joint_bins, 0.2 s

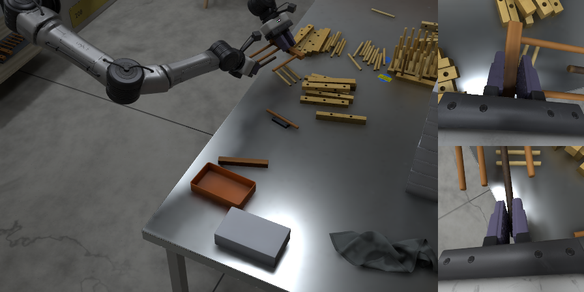R joints 71 9 -87 73 -100 36 -10, 606 141 106, 26 71 -65, 94 -34 0, 8. L joints 97 50 -130 92 29 -17 -103, 654 318 99, 72 -25 -64, -33 -94 -1, 19. Torso joints 283. Base. Camera 1272 -1278 1276, -36 62 -70, 88 47 -3

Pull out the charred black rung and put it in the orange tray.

133 148 128 152 107 130 163 1 128 129 128 129 128 128 128 1 128 128 128 128
